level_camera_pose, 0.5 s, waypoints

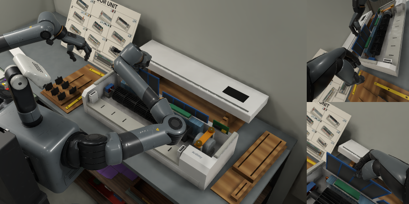R -70 943 1208, -15 97 19, 56 -8 83, 0, tips 17 40 124, 24 56 125, 6 54 125, -14 43 56. L -340 910 1241, 2 100 3, -98 2 -18, 35, tips 17 -21 124, 26 -73 125, 6 -73 124, -13 -41 66. Base. Camera 1165, 0 69 72, 100 0 0
R482736552485597519556492583000t500500500i500500500m500500500r500500500 L415727560502600503402502482035t500500500i500500500m500500500r500500500 B500500500

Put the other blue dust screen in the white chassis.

R482742552t503520492i499490496m500489494 L415727560502600503402502482036t501500499m500499500
